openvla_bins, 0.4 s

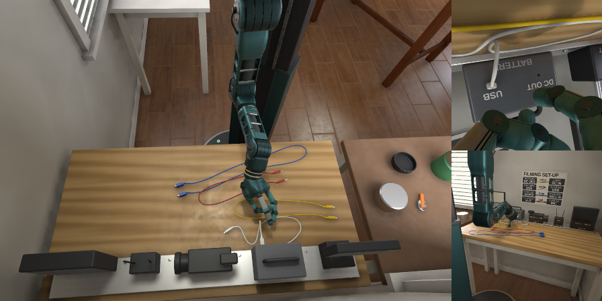R 145 235 888, 39 92 -6, 80 -37 -47, 25, tips 0 29 106, 14 8 153, -14 8 153. Base. Camera 967, 3 -46 -89

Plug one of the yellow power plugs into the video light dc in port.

152 125 128 146 228 119 43 128 128 128 128 128 128 128 128 128 128 128 128
